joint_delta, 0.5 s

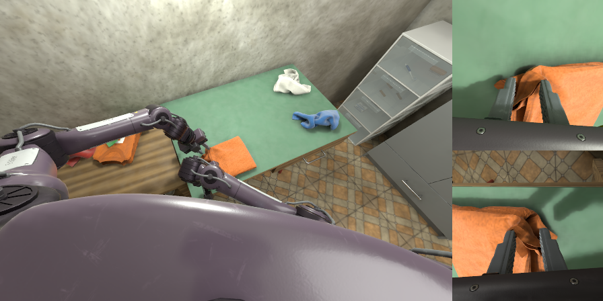R joints 20 -3 -73 82 -8 -101 44, 343 96 48, 27 -27 -92, -52 76 -38, 28. L joints 44 53 -72 95 -50 -14 -31, 461 176 48, 16 -35 -92, 52 -76 38, 29. Torso joints 798. Base. Head 10 62. Camera 118 14 729, 46 8 -88, 17 -99 0

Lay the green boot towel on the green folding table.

R474493526513500517485500 L518500496504445482527500 B500500500
